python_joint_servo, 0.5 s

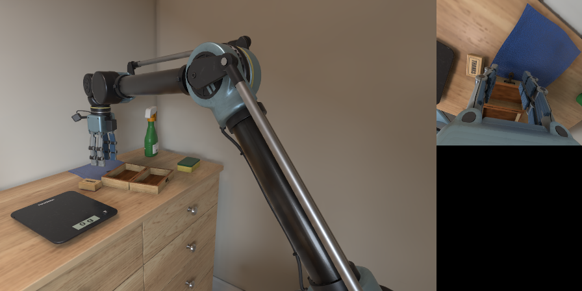R joints -32 41 97 0 89 -31, 992 458 78, 0 0 -100, 89 -45 0, 56. Camera 54 321 401, 92 -28 -28, -27 -96 6
arm.servo_j([-0.558, 0.712, 1.693, -0.003, 1.560, -0.548])
arm.gripper.move(0.056)

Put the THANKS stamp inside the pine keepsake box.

arm.servo_j([-0.636, 0.576, 1.731, 0.025, 1.503, -0.440])
